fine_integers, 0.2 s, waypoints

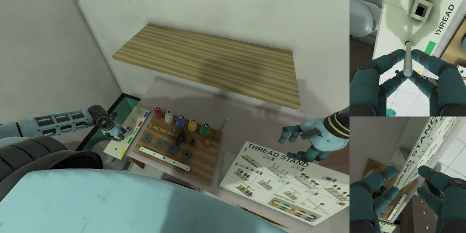R 361 -300 334, -1 0 -100, -91 -41 1, 29, tips 19 -23 131, 19 23 131, -19 23 131, -19 -23 131. L 283 401 78, 0 0 -100, 27 -96 0, 5, tips 19 11 131, 19 -10 131, -19 -5 130, -19 7 130. Base. Head 18 58. Camera 118 22 731, 50 16 -85, 31 -95 0
36056,-29956,33444,26331,-17019,-36,2945,1858,-2312,13114,1857,2254,13080,-1857,2299,13107,-1857,-2256,13094,28336,40147,7827,31109,4205,34,506,1857,1127,13081,1857,-999,13132,-1857,-514,13039,-1857,667,13036,0,0,0,3131,10111

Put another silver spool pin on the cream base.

36037,-29958,33454,26337,-17021,-42,2978,1858,-2290,13097,1857,2289,13088,-1857,2299,13074,-1857,-2228,13069,28338,40142,7664,31202,4216,-12,0,1857,482,12849,1857,84,12673,-1857,268,12655,-1857,-148,12654,-7,-2,0,3102,10108
